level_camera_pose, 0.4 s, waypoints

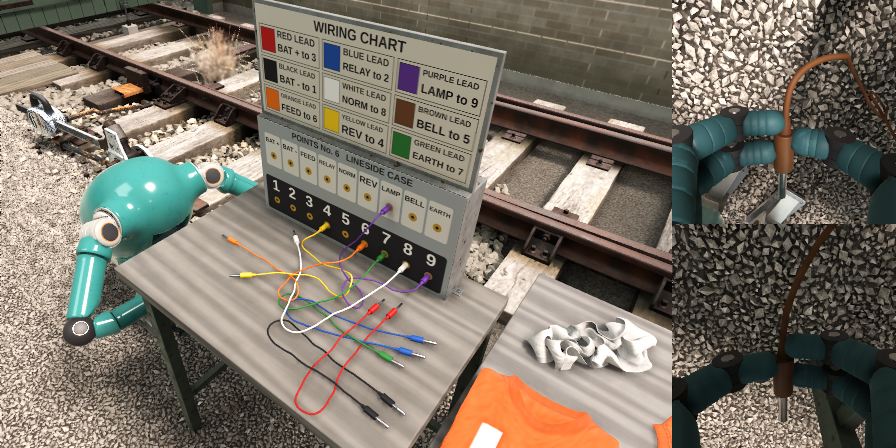R -566 1419 1139, 0 100 -1, 99 0 -14, 5, tips 0 -12 127, 12 8 130, -12 11 131. L -378 1424 1400, 0 100 0, -5 0 -100, 5, tips 0 12 128, 12 -8 129, -12 -11 130. Base. Camera 1705, 1 62 79, 100 -1 0
R358855535500600499599500486005t500500500i500500500m500500500 L405856600500600500495500400005t500500500i500500500m500500500 B500500500

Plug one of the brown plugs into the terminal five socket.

R358852535500600499600500491000t500521483i500481486m500478485 L406853601500600500509500400000t500478483i500520487m500521487
